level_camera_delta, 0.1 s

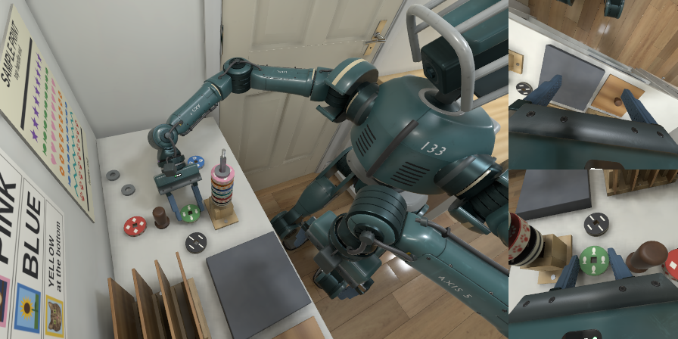R -98 610 329, 37 70 -61, -86 1 -51, 52. L 192 470 152, 0 100 0, 61 0 -79, 110. Base. Camera 637, 10 77 62, 99 -13 0

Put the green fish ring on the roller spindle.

R493464519500500500491 L500500500 B500500500
